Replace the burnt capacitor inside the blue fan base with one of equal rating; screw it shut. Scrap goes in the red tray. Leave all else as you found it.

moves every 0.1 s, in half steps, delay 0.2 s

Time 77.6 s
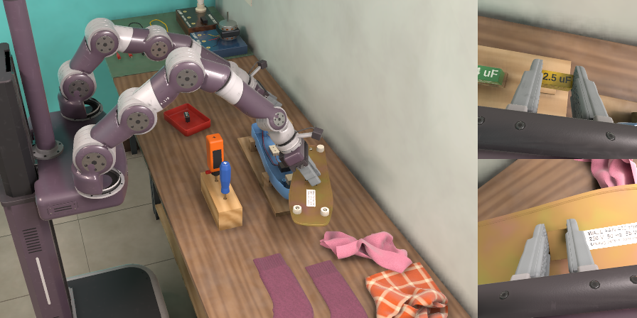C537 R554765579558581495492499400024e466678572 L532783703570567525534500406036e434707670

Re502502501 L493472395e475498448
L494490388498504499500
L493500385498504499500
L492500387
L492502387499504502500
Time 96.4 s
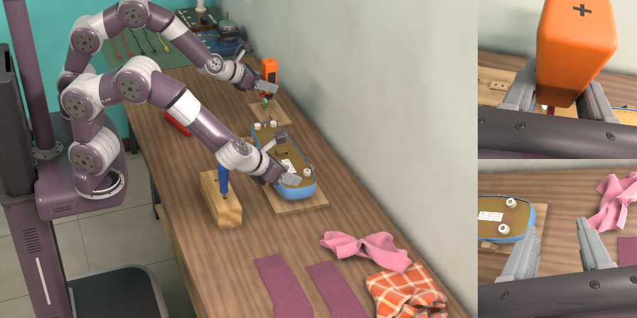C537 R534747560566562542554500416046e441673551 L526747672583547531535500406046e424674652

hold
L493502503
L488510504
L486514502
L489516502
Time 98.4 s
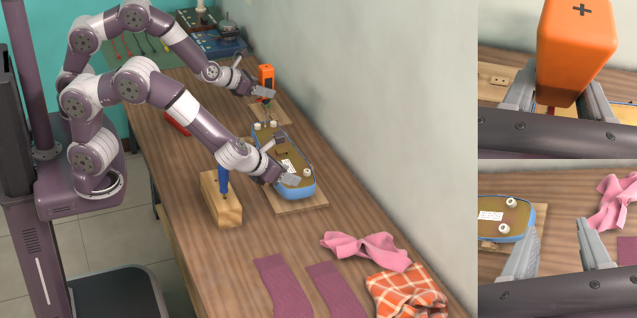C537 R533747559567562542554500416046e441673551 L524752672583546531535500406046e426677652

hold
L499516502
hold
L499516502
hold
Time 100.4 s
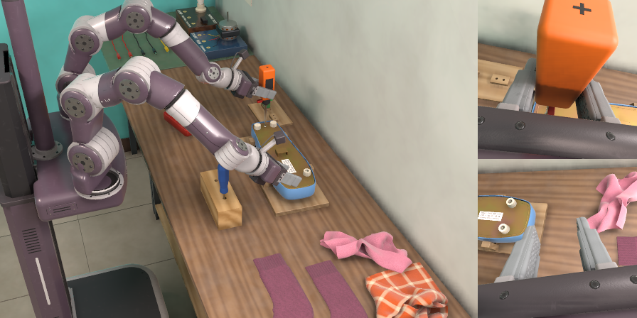C537 R534747559566562542554500416046e441673551 L524753672583546532537500407046e426677652

L497508500
L498502499
L499498502500498503500
L497496500500492503500
L496488502500492500500
L496478499
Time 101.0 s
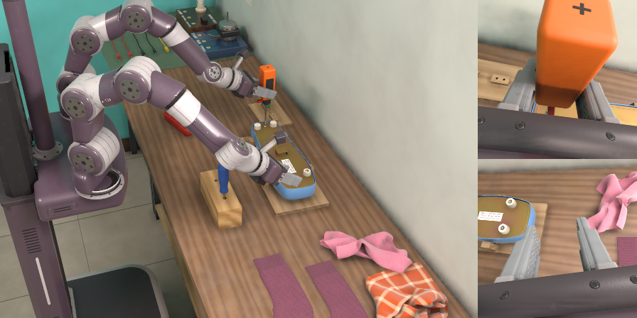C537 R534747559566562542554500416046e441673551 L525753672582547533537500407046e426677652

L496460499
L495452494
L503458465
L512472428
L515486403500502500500
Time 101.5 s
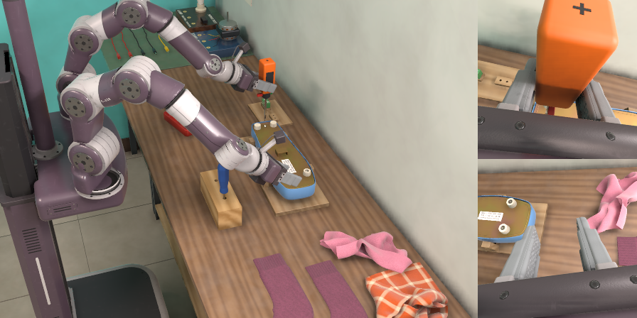C537 R534747559566562542554500416046e441673551 L524746672581547536540500408046e424673651

L518492395500504500500
L517496392
L516496394500504497500
L516496394500504497500
L518496395498504499500
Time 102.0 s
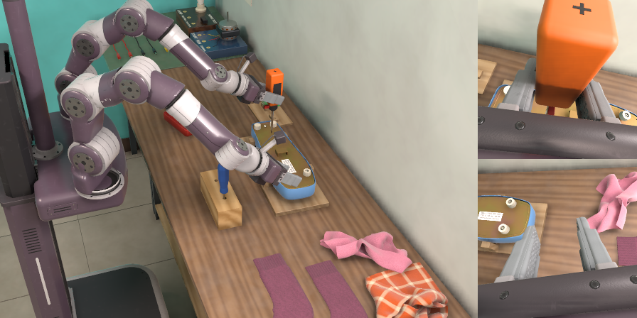C537 R534747559566562542554500416046e441673551 L529743649581547535539501408046e426674640

L518496395498504499500
L518494395498504499500
L514496400500504497500
L514500407501504498500
L512506420
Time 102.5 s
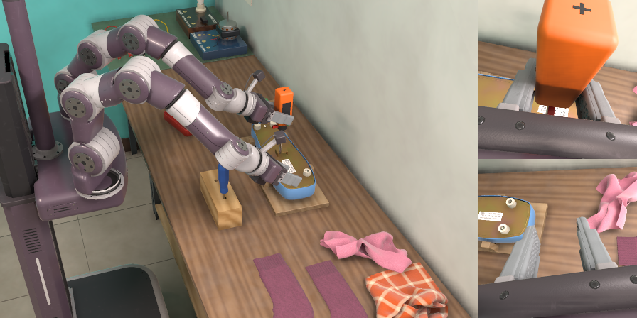C537 R534747559566562542554500416046e441673551 L535743618582547533537500407046e431681626

L509510435
L504506463
hold
L498496503498502499500
hold
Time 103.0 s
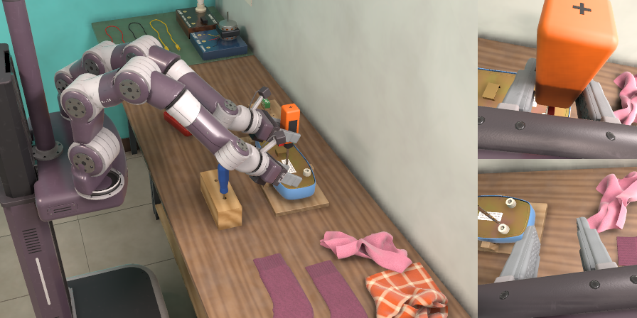C537 R534747559566562542554500416046e441673551 L538746602582547532536501407046e434691616

hold
L497498500
hold
hold
L494496501
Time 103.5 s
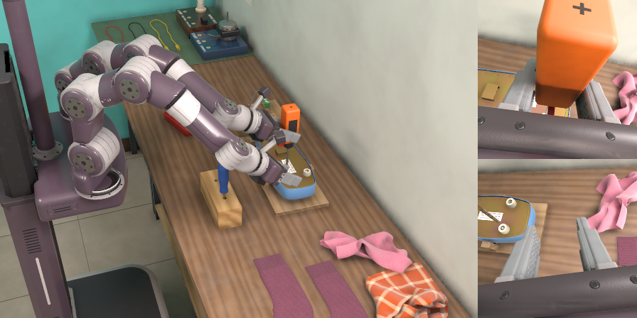C537 R534747559566562542554500416046e441673551 L538746602583547531535501406046e434690616

hold
hold
hold
L493504503500500497500
L488510504
L488514504
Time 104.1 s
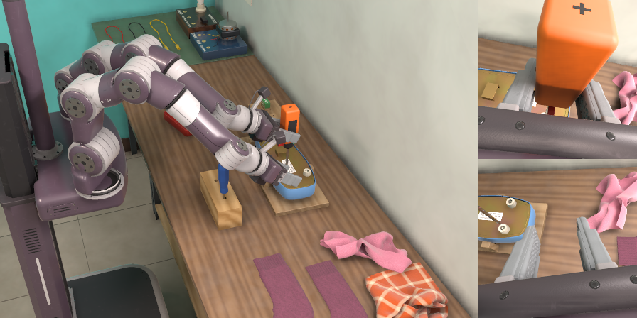C537 R534747559566562542554500416046e441673551 L538746602583547531535501406046e434690616

L489512502501498498500
L493514503
L496514502
L496514502
L496518502
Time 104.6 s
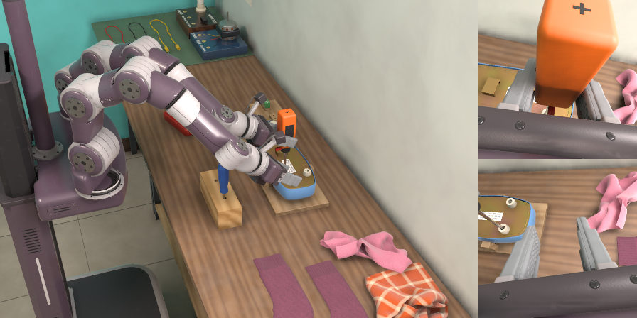C537 R534747559566562542554500416046e441673551 L536750602583545532536500407046e434691615

hold
hold
hold
L498520503
R499498502
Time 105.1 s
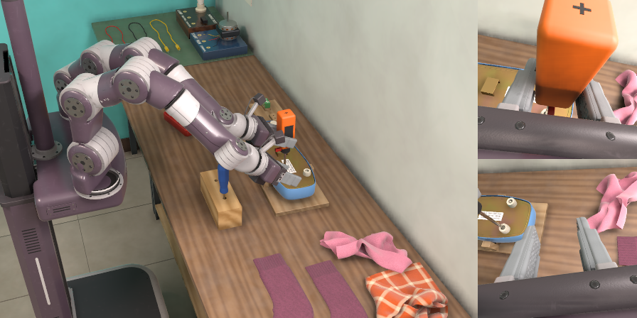C537 R534747559566562542554500416046e441673551 L536750602584544532536500407046e434692615

hold
L500520503
hold
hold
hold
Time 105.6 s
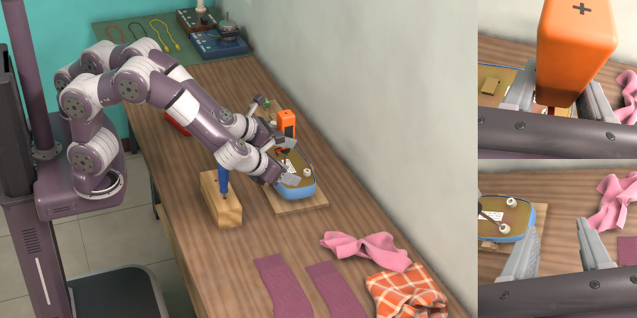C537 R533747559567562542554500416046e441673551 L536750602584544532536500407046e434692615

hold
hold
L498518503
L498518503
hold
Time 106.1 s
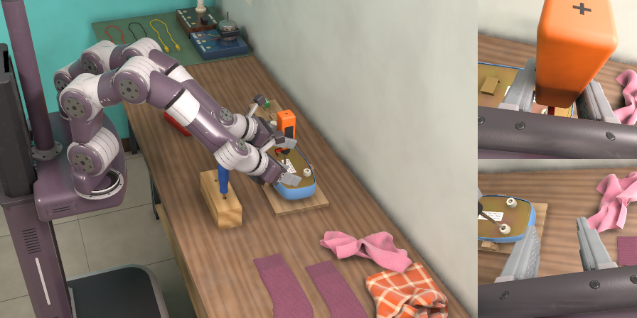C537 R533747559567562542554500416046e441673551 L536751602584544532536500407046e434692615

L500518503
hold
L498518503
hold
hold
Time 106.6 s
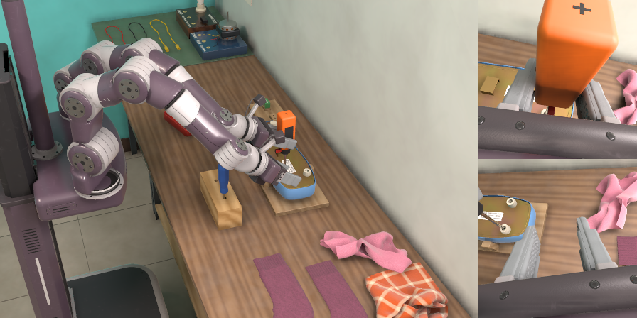C537 R533747559567562542554500416046e441673551 L536751602584545532536500407046e434693615

hold
hold
hold
hold
hold
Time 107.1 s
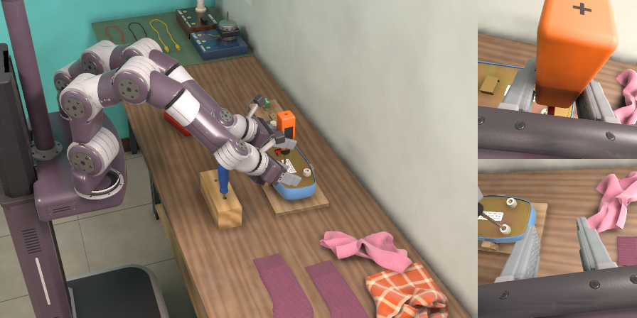C537 R533747559566562542554500416046e441673551 L536751602584544532536500407046e434692615

L499518502
hold
hold
hold
hold
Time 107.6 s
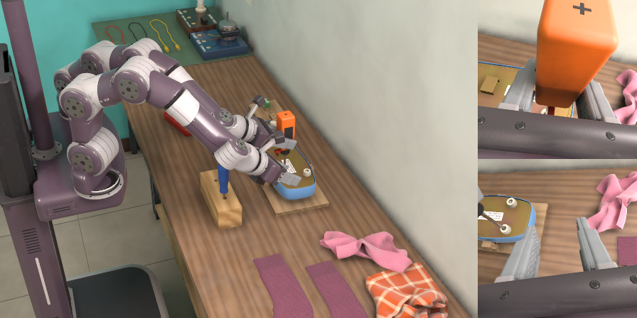C537 R533747559567562542554499416046e441673551 L535751602584544532536500407046e434693615

hold
L499516504
hold
hold
L499510502
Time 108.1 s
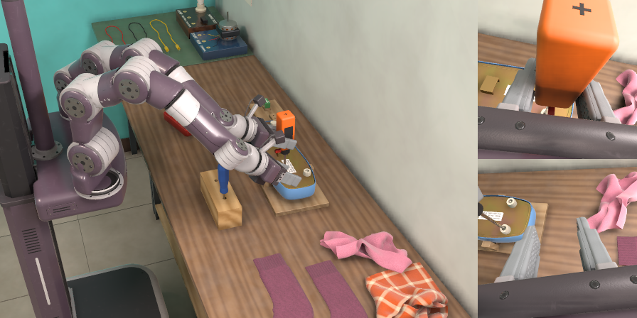C537 R533747559567562542554500416046e441673551 L536751602584544532536500407046e434693615

L497502500
L497500500500494503500
L495496504499488502500
L493488503
L494476501
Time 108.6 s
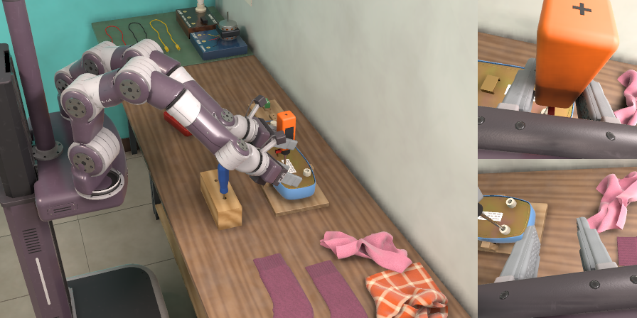C537 R534747559566562542554500416046e441673551 L536752602582545535539500408046e434693614

L499462504
L511450508500504497500
L533462509498516496500
L552484510501526498500
L561496511501526498500
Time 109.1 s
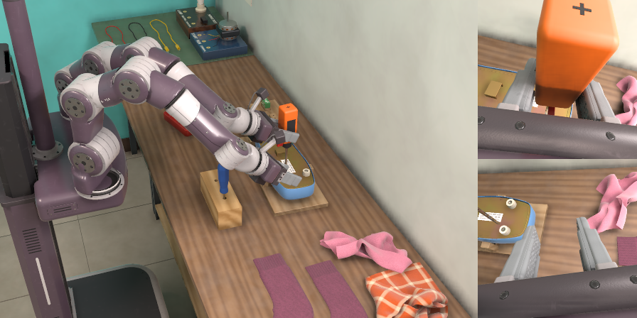C537 R533747559567562542554499416046e441673551 L537745603582546535539500408046e434691615

L558500512500522497500
L552500510
L546500511500506500500
L527498507
L509498504
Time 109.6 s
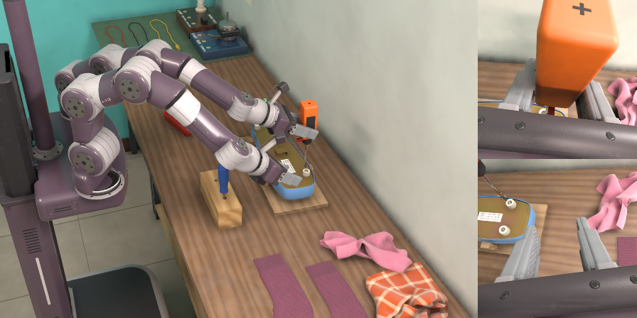C537 R534747559566562542554500416046e441673551 L553745606587546520523500403046e440696621

L497496500500500497500
hold
hold
L490504503
L485512504
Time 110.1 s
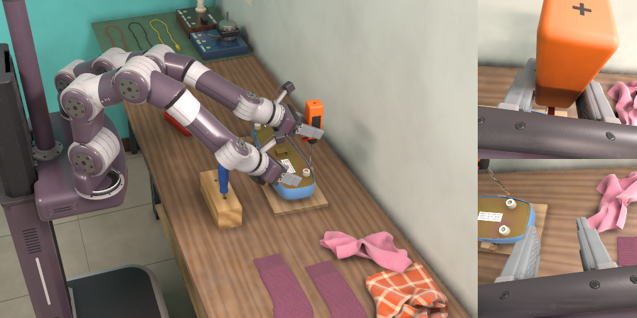C537 R534747559566562542554500416046e441673551 L555745606587545520522500402046e443700621

L483516503499500502500
L486514502
L490516503
L494516501
L496514502
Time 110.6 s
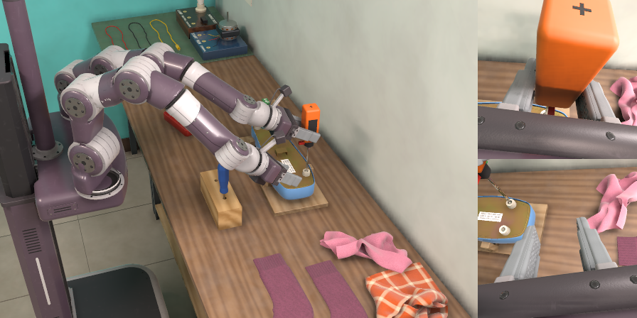C537 R534747559566562542554500416046e441673551 L553749607587546520522500402046e442699621

L497514500
L499516502
L499516502
hold
L499518502
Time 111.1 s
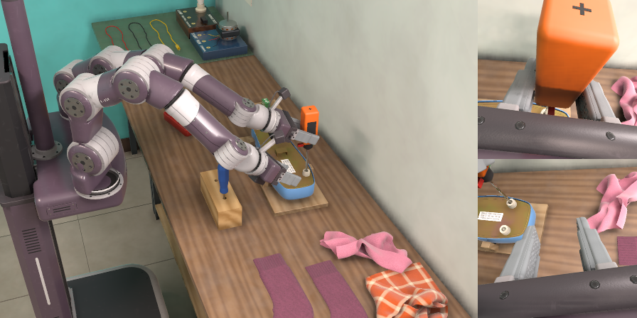C537 R533747559567562542554500416046e441673551 L553750607587545520522500403046e442700621

hold
hold
hold
hold
hold
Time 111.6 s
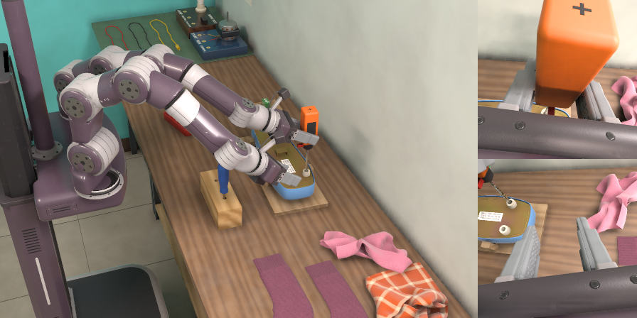C537 R533747559567562542554500416046e441673551 L553751607587545520522500402046e442700621

hold
L499518502
hold
hold
hold
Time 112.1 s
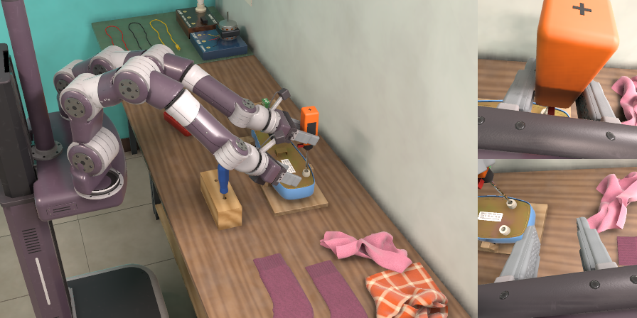C537 R533747559567562542554500416046e441673551 L553751607587545520522500402046e442700621

hold
hold
L499516502
L499516502
hold
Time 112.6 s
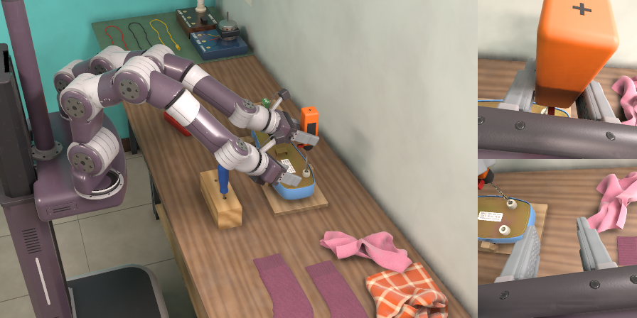C537 R534747559566562542554500416046e441673551 L553751607587545520522500402046e442700621

L499516502
L499516502
L499516502
hold
hold
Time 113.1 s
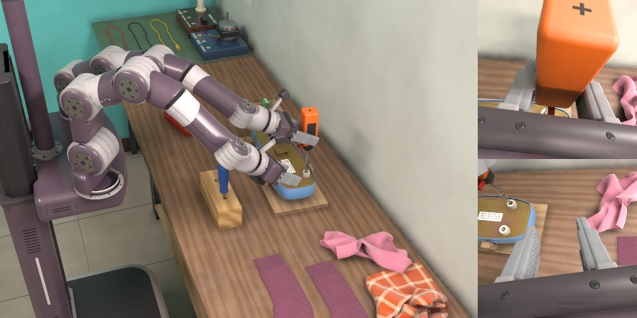C537 R534747559566562542554500416046e441673551 L553752607587545520522500403046e442700621

hold
hold
hold
hold
hold
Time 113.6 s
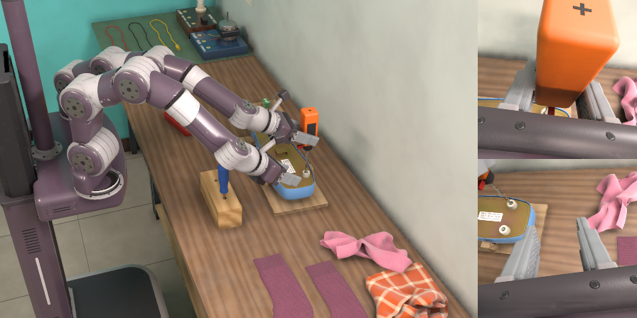C537 R533747559567562542554500416046e441673551 L552752607587545521524500403046e443701621

hold
hold
hold
hold
hold
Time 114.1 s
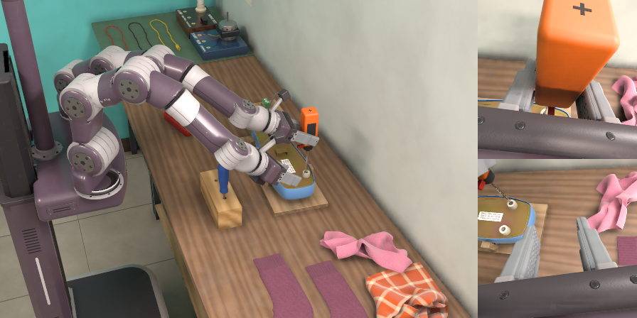C537 R533747559567562542554500416046e441673551 L553752606587545520522500403046e443701621

hold
hold
hold
hold
hold
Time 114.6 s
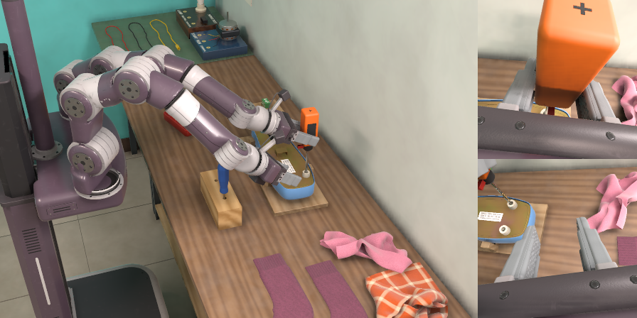C537 R534747559566562542554500416046e441673551 L553752607587545520522500402046e443701621

hold
hold
hold
L497508500
L497502500500498503500
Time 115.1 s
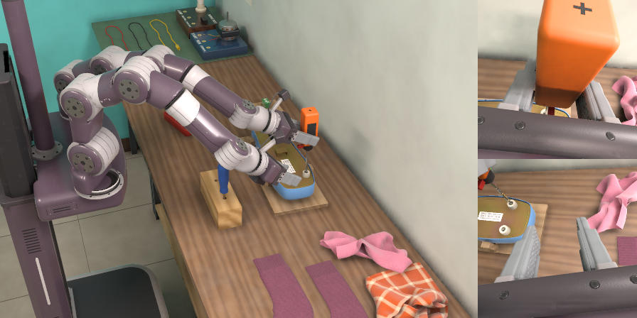C537 R534747559566562542554500416046e441673551 L553752606587545520522500403046e443701621

L497500500499494502500
L496498502499488502500
L494486501
L494474501
L490456503498500499500
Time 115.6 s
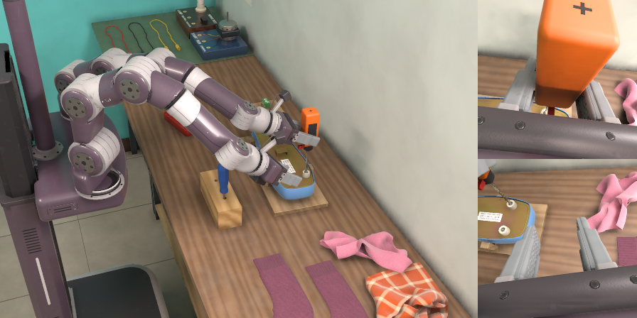C537 R534747559566562542554500416046e441673551 L553752607586546524527500404046e443702620

L482448505
L454458502500498500500
L421478498
L400492496500496500500
L395498497
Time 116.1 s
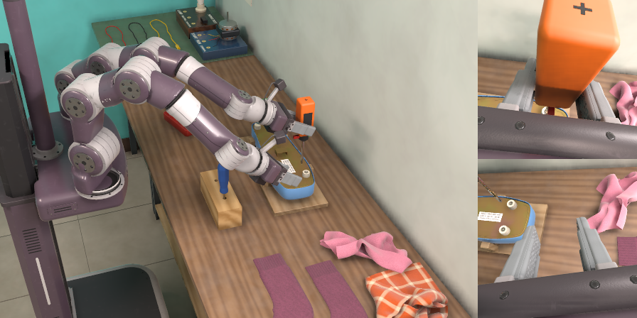C537 R534747559566562542554500416046e441673551 L547743606585546525528500404046e439694620

L396500495500496503500
L396502495
L397502496500496503500e448456497
L396502495e448460497
L396500495499496502500e448466497
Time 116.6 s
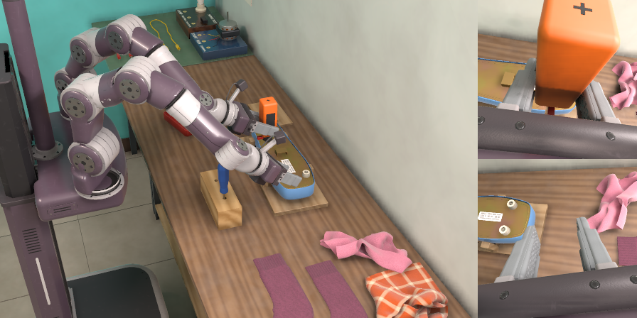C537 R534747559566562542554500416046e441673551 L521742604585546527530500405046e423678620

L399504495e450474499
L412512497502496501500e460482494
L426522497e473492490
L440530499e482502487
L451534500e489506488
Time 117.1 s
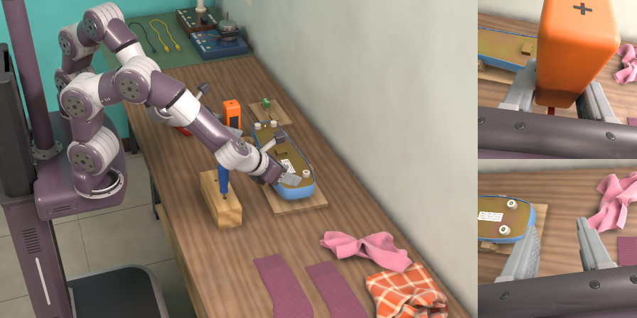C537 R534747559566562542554500416046e441673551 L496743603584546529532500405046e410669620

L471522499e497506490
L487508501e501504496
Le501502498
hold
L497498500
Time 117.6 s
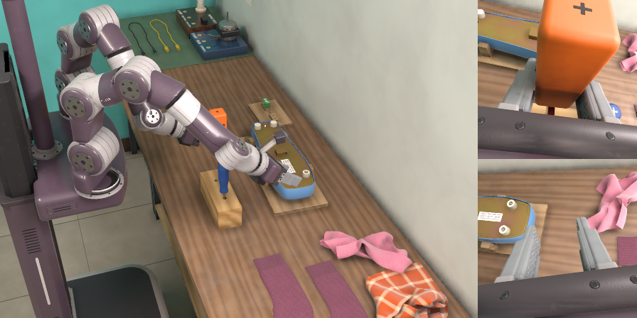C537 R534747559566562542554500416046e441673551 L488749602584546529533500405046e407670618

L489508502498500499500
L483518503
L485524504
L489528502
L492534501
L494540501
